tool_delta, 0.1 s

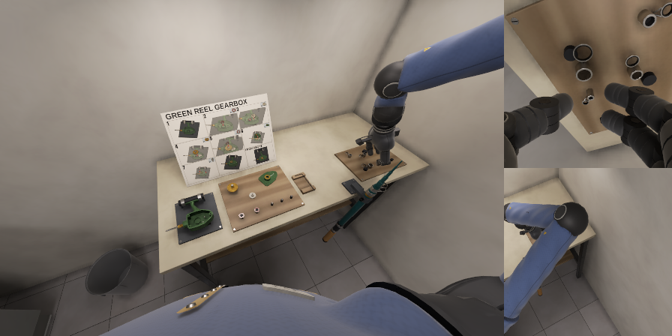R 531 510 506, 43 89 12, 1 -14 99, 30, tips 0 -27 177, 15 26 178, -15 25 178. Base. Camera 591, 0 76 65, 100 0 0

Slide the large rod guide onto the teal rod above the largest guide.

R508497520503499506499t500500500i500500500m500500500 B500500500
